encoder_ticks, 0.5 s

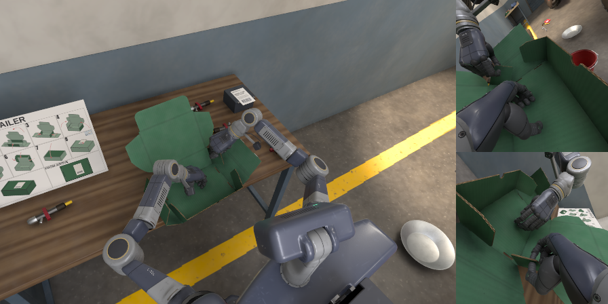R joints 42 79 -64 62 99 -81 -77, 608 -223 70, 28 0 -96, 4 100 1, 0, tips 17 37 105, 20 52 108, 6 43 67, -10 40 59, -21 40 54. L joints 10 82 -81 60 101 -64 -41, 545 -75 17, 0 0 -100, -8 100 -1, 45, tips 15 -17 124, 21 -77 125, 4 -77 125, -13 -77 122, -28 -79 109. Torso joints 425. Base. Camera -49 333 1085, 48 -45 -75, -60 -79 9
2528,2943,1324,2749,3170,1121,1169,0,17,37,105,20,52,108,6,43,67,-10,40,59,-21,40,54,2159,2979,1132,2733,3201,1316,1582,45,15,-17,124,21,-77,125,4,-77,125,-13,-77,122,-28,-79,109,425,0,0,2048

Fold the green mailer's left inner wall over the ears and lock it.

2667,2812,1303,3021,3055,1272,1165,0,18,43,102,21,45,103,6,43,64,-10,41,57,-21,41,51,2157,2970,1125,2727,3197,1319,1577,44,16,-19,124,21,-79,126,4,-76,124,-13,-77,122,-28,-79,109,424,0,0,2048
